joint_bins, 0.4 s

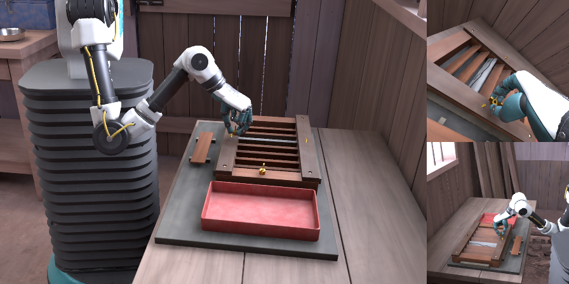R joints 6 18 136 9 -101 21, 409 -291 101, 0 0 -100, 98 -19 0, 7, tips 15 33 124, 24 55 126, 6 55 125, -10 42 57, -22 41 51. Torso joints 295. Base. Camera 247 -1334 603, 9 88 -46, 100 -9 1

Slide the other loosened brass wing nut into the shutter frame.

129 195 96 179 171 161 0 129 130 127 127 127 128 128 128 128 128 128 128 128 128 128 128 128 128 128
